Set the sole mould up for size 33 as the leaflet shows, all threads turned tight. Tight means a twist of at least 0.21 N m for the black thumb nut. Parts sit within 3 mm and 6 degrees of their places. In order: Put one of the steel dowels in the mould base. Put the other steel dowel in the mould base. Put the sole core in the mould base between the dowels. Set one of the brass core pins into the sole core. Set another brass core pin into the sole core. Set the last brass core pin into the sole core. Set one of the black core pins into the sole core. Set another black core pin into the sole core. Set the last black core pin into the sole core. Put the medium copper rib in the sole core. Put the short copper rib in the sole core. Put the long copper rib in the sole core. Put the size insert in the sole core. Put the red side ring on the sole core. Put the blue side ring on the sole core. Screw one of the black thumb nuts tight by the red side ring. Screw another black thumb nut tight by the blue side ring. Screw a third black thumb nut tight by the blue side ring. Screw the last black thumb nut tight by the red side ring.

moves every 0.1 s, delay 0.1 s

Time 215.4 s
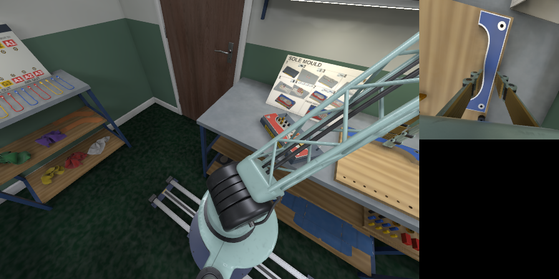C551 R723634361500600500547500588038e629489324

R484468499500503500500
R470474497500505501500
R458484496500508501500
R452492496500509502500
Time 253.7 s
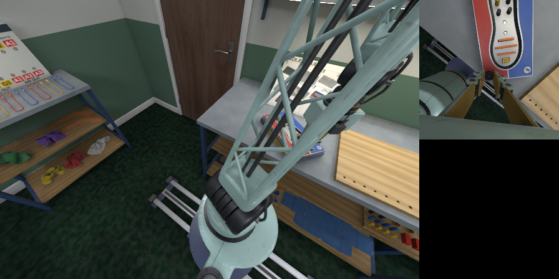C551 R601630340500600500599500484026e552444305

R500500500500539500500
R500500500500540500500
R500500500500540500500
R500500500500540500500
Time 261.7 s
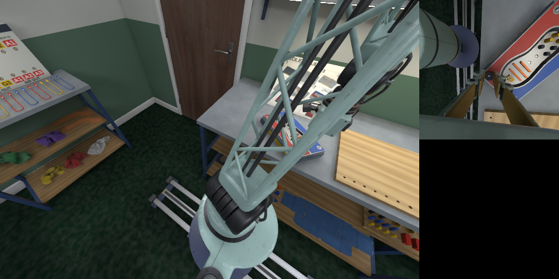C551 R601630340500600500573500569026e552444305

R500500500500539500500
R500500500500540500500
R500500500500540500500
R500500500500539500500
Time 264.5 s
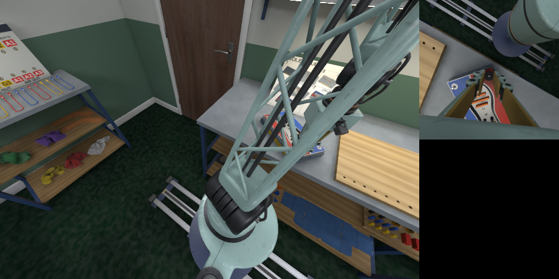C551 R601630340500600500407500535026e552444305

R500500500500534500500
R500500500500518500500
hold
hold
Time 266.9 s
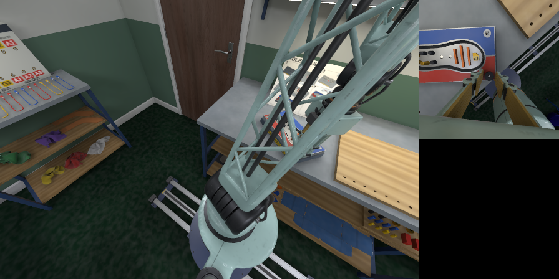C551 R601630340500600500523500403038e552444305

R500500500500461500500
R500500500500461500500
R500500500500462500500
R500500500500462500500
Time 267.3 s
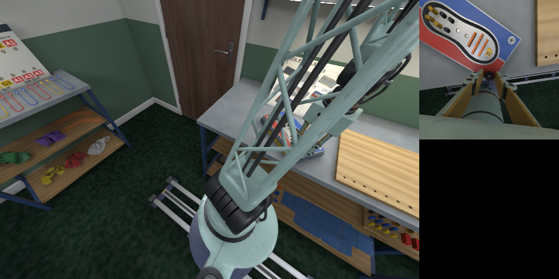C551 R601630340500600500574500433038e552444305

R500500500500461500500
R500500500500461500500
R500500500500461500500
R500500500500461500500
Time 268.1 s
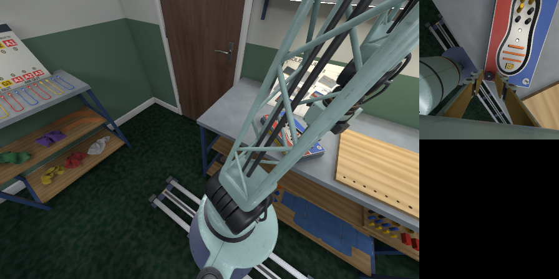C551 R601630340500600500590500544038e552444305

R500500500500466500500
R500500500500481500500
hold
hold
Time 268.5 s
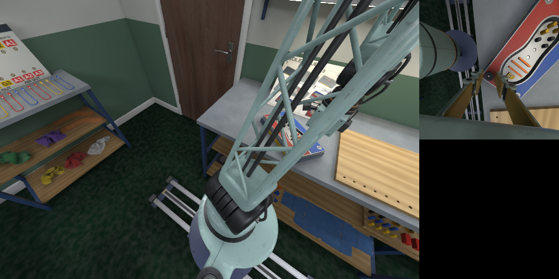C551 R601630340500600500571500570038e552444305

R500500500500506500462
R500500500500512500500
R500500500500519500500
R500500500500525500500
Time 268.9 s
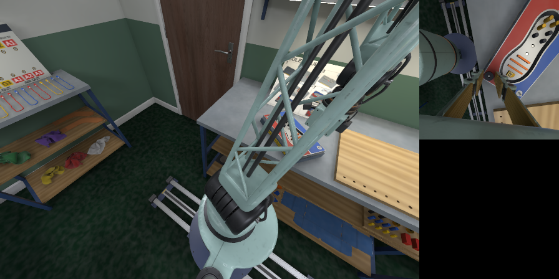C551 R600630340500600500582500557028e552444305

R500500500500532500500
R500500500500537500500
R500500500500540500500
R500500500500540500500
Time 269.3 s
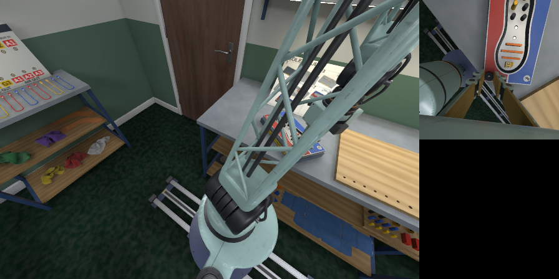C551 R601630340500600500600500499027e552444305

R500500500500540500500
R500500500500540500500
R500500500500540500500
R500500500500540500500
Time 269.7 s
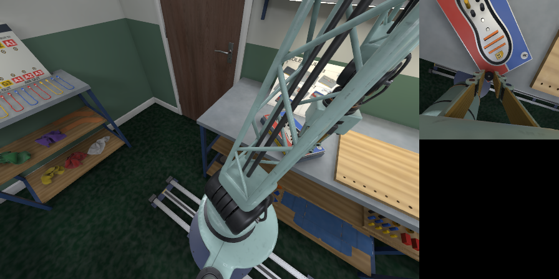C551 R601630340500600500585500448027e553444305

R500500500500540500500
R500500500500540500500
R500500500500539500500
R500500500500539500500
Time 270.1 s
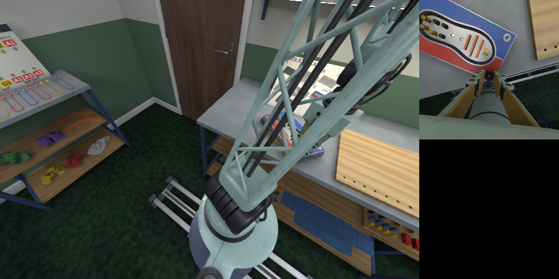C551 R601630340500600500540500408027e553444305

R500500500500540500500
R500500500500540500500
R500500500500540500500
R500500500500540500500
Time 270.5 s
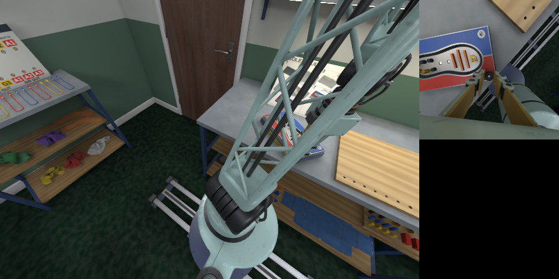C551 R601631340500600500480500402027e552444305

R500500500500540500500
R500500500500540500500
R500500500500540500500
R500500500500539500500
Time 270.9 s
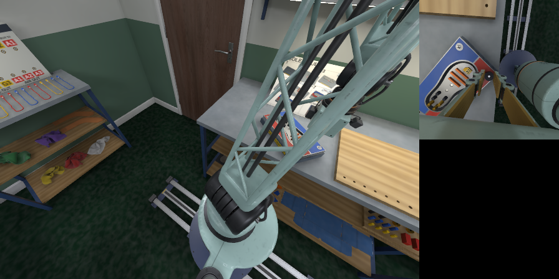C551 R601631340500600500427500431028e552444305

R500500501500530500500
R500500501500519500500
R500500500500514500500
R500500500500512500500
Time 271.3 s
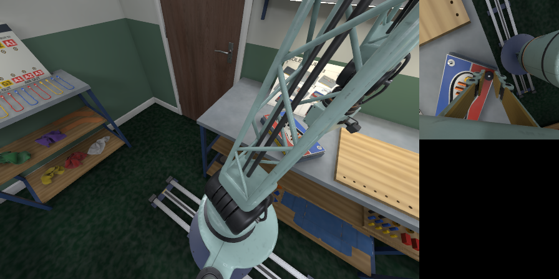C551 R601631340500600500408500460026e553444305

R500500500500513500500
R500500500500500500500
hold
hold
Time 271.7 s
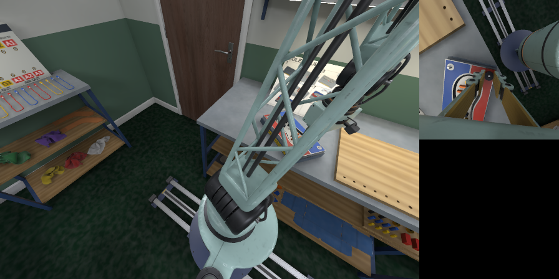C551 R601631340500600500406500465026e553444305

hold
hold
R500500500500499500512
hold
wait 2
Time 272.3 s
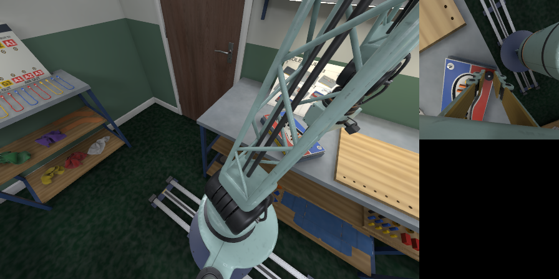C551 R601631340500600500407500464037e553444305

hold
hold
R500490500
R503481498500498500500
R515481489500493500500
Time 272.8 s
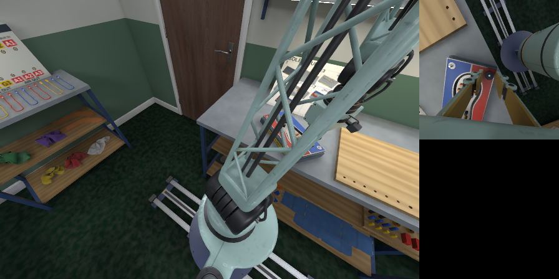C551 R601626340500600500407500463038e549443303

R530489480500488500500
R539496473500484500500
R542501471499482500500
R543504470498482499500
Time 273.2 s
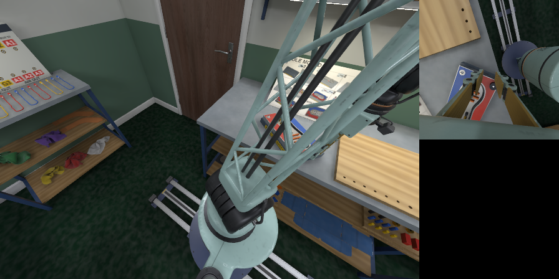C551 R616623330499600502418500443038e554444298

R543504470498482498500
R543504469498482498500
R544504469498482498500
R543504470498482498500
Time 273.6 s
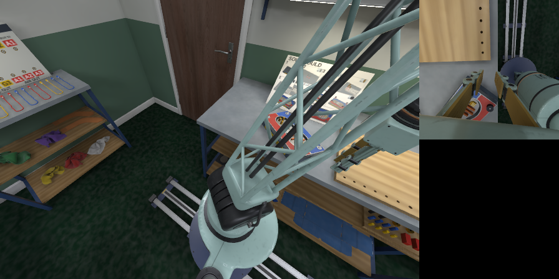C551 R637625315498600502439501421038e567447295

R543504470498482498500
R544504470498482498500
R543504469498481498500
R543504469498481498500
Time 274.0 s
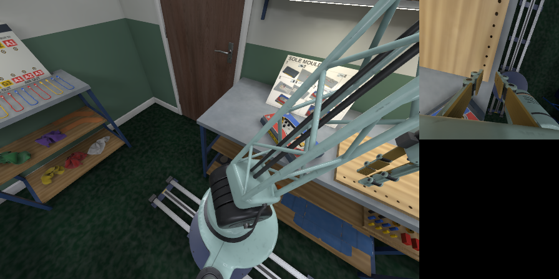C551 R656626303498600502464501407038e581451291

R543504469498482498500
R543504470498482498500
R544504470498482497500
R543504470498482498500
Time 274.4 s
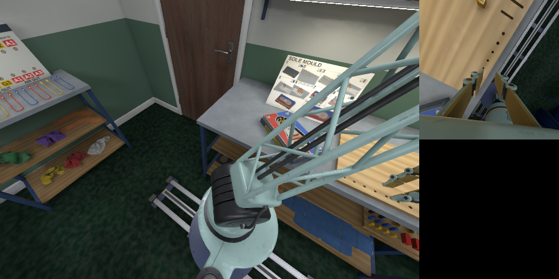C551 R672628291498600501487501401038e593457286

R543504470499482498500
R544505470499482498500
R544504469499482498500
R543505470499482498500
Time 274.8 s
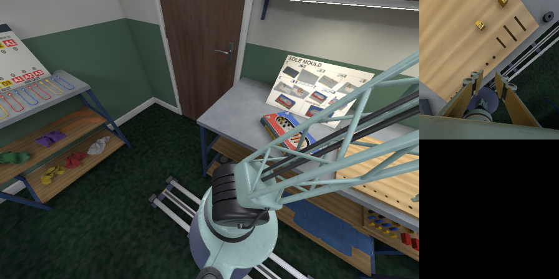C551 R691629279498600501514502401038e606464279

R543504469499482498500
R543504470498482498500
R543504470498481498500
R543505470499481498500
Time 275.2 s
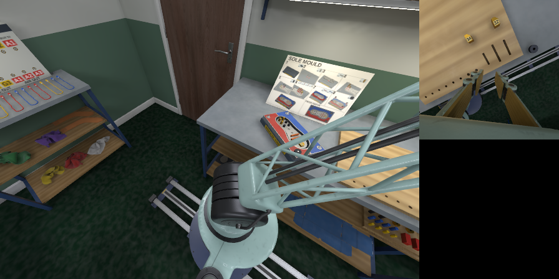C551 R709630266498600501541501409038e619473273

R544505469499482498500
R544505470499482497500
R543504470499482497500
R542504471499483498500
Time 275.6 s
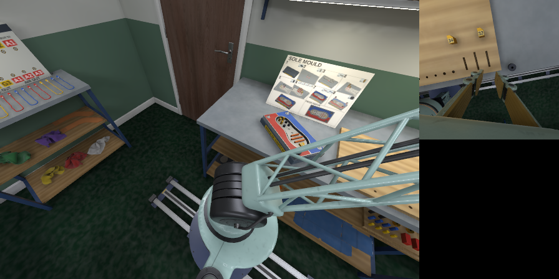C551 R728632253498600501565502424038e631484266

R539505474499484498500
R528508480499488498500
R517509488499493498500
R508507495499497498500
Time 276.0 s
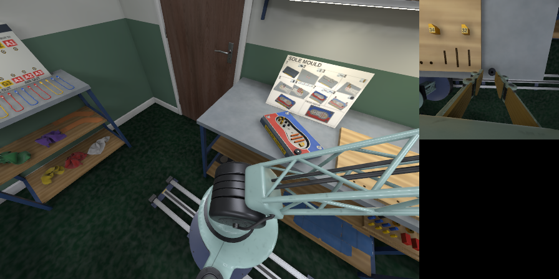C551 R741634244498600501578502437038e640494261

hold
R500500500
hold
R500500500500500499500
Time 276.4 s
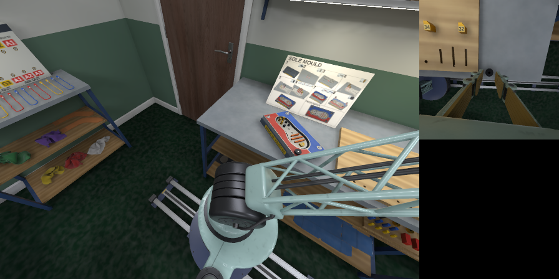C551 R741635244499600500578500437038e640494261

R500500500
hold
hold
hold
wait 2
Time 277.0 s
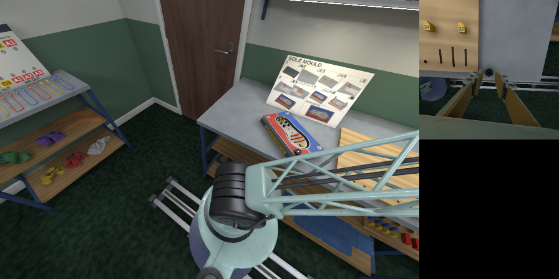C551 R741635244500600500578500437038e639493261

R500506500
R500512500
R500516500
R500515500
R501513500
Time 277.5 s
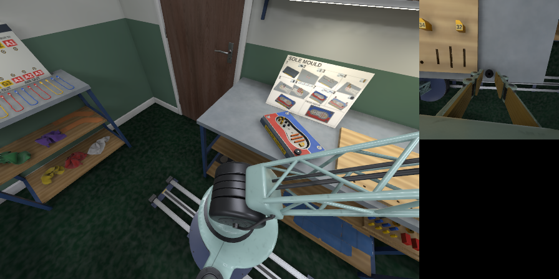C551 R741640244500600500578500437038e642496261

R500511500
R500507500
hold
hold
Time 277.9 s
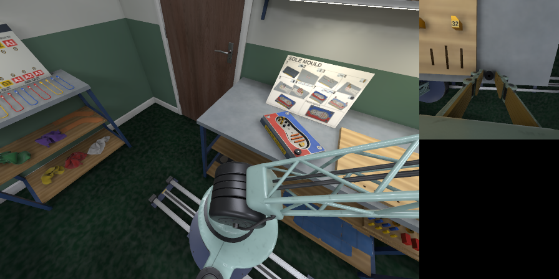C551 R741644244500600500578500437038e643497261

hold
R500500500500501500462
hold
R500500500500500500500
hold
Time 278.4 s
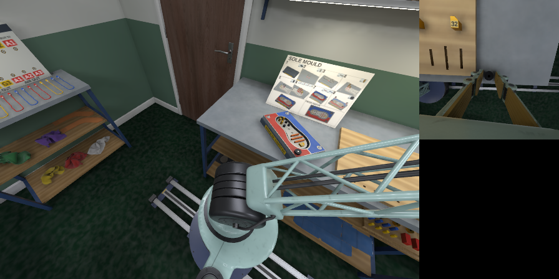C551 R741644244500600500577500437035e643497261

hold
hold
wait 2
R499489501
R496479503500498500500
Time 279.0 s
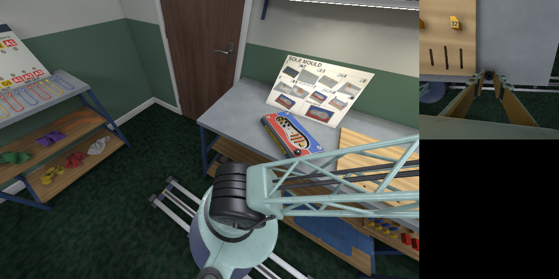C551 R741644244500600500578500437027e642496261

R485476514500493500500
R474481526500487500500
R466486533499484500500
R462492536500482501500
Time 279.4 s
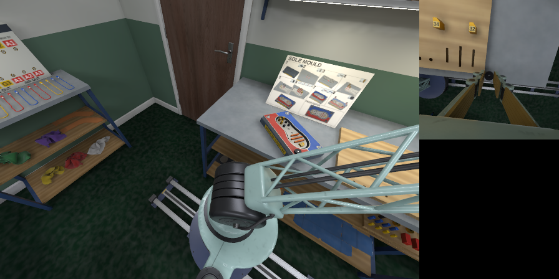C551 R733635252502600500586498448027e632485267

R461495537501482502500
R461495537501481503500
R462494537501481503500
R462495537501481502500
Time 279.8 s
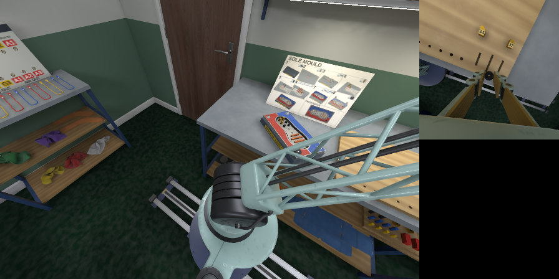C551 R716632268502600499597498474027e620474276

R461495537501482502500
R461495537501482502500
R462495537501481502500
R462494537501481502500
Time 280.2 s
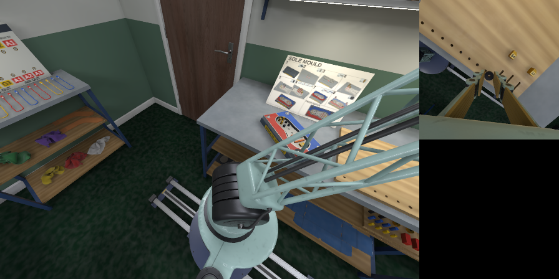C551 R699630284502600499600498502027e609465284

R461495537501481502500
R462495537501481502500
R462495537501481502500
R462495537501481502500
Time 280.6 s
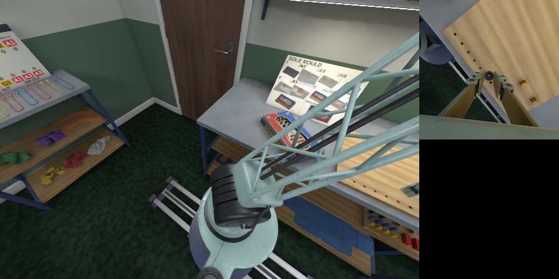C551 R682628300502600499595498531027e597459292

R462495537501482502500
R462495537501482502500
R462495537501481502500
R462495537501481502500
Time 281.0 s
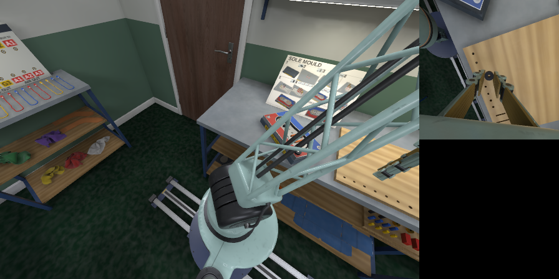C551 R665626316502600499583499556027e585453299

R462495537502481503500
R462495538502481503500
R462495538502482502500
R462495537501482502500
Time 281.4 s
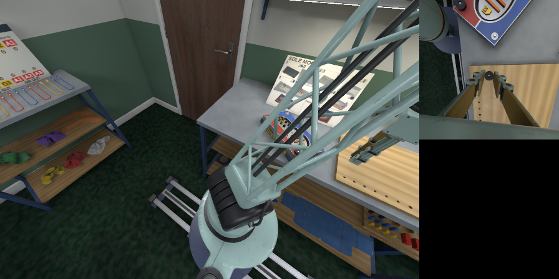C551 R648624332501600499563500578027e574450304

R463495536501482502500
R466497534502483502500
R476503524502488502500
R487510513502493502500
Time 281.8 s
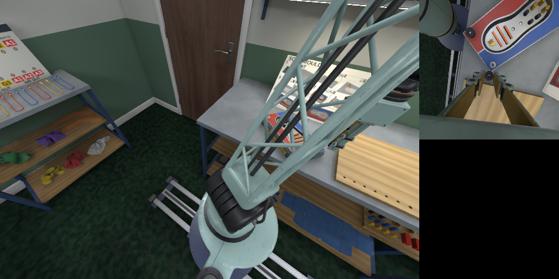C551 R633622346502600498541501591027e565448309

R496509506
R500503502
hold
hold
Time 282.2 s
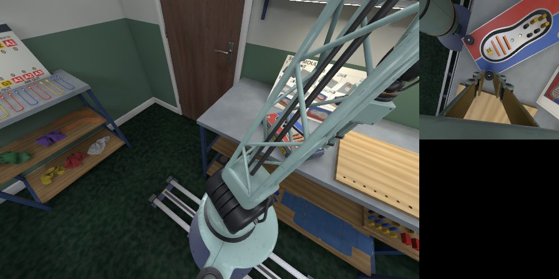C551 R630625348500600500538500593027e567449310

hold
hold
hold
R500501500
R500503500
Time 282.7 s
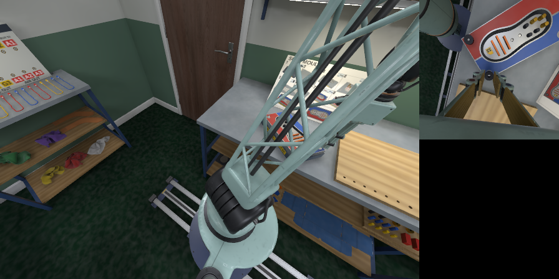C551 R630625348500600500538500593027e567449310

R500504500
R500505500
R500505500
R500505500
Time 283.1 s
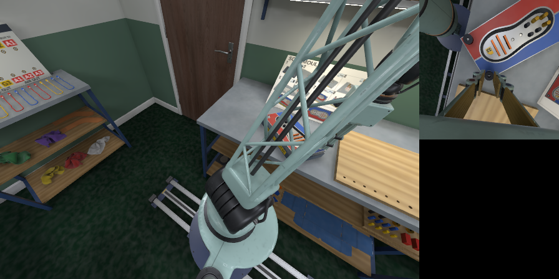C551 R631627349500600500538500593027e569449311

R500505500
R500505500
R500505500
R500500500
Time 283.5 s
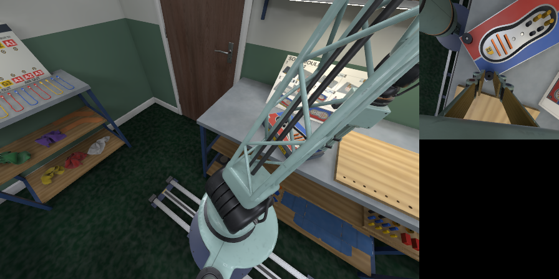C551 R631629349500600500538500593027e570450312

hold
hold
hold
hold
hold
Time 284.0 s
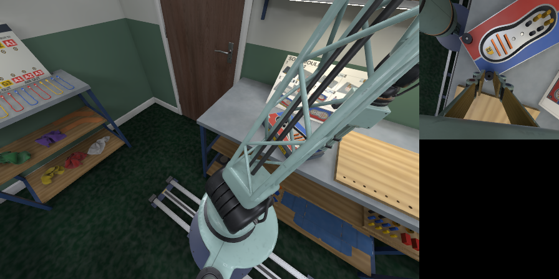C551 R631629348500600500538500593026e570450312

R500500500500505500500
R500500500500512500500
R500500500500518500500
R500500500500524500500
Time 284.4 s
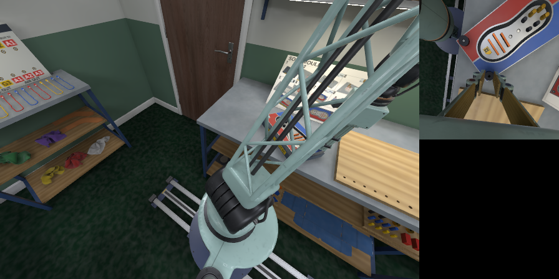C551 R631629348500600500553500585026e570450312

R500500500500531500500
R500500500500537500500
R500500500500539500500
R500500500500539500500
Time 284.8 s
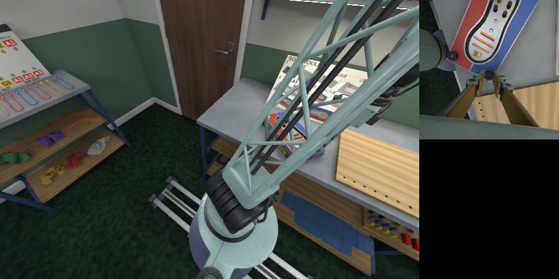C551 R630629348500600500589500546026e570450312

R500500500500539500500
R500500500501539500500
R500500500501540500500
R500500501500540500500
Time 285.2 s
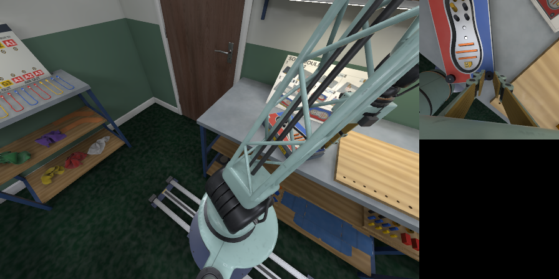C551 R630629348500600501599500487026e570450312

R500500501499539500500
R501500501500539500500
R501500500501539500500
R501500500501539500500
